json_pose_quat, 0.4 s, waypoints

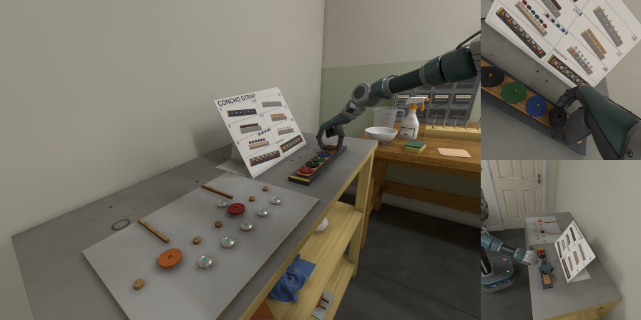R 390 -697 44, 0 0 -100, 98 -21 0, 40, tips 15 18 124, 24 73 125, 6 73 125, -10 42 56, -22 42 51. Base. Camera 283 194 352, 47 -80 -37, -88 -47 -9
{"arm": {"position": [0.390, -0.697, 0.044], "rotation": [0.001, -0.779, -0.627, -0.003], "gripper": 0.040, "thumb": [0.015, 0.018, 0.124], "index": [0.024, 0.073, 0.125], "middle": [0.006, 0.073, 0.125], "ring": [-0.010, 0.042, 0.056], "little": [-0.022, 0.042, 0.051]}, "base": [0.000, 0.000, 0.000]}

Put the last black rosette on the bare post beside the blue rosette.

{"arm": {"position": [0.390, -0.699, 0.042], "gripper": 0.025, "thumb": [0.016, 0.029, 0.123], "index": [0.023, 0.068, 0.124], "middle": [0.006, 0.068, 0.123]}}
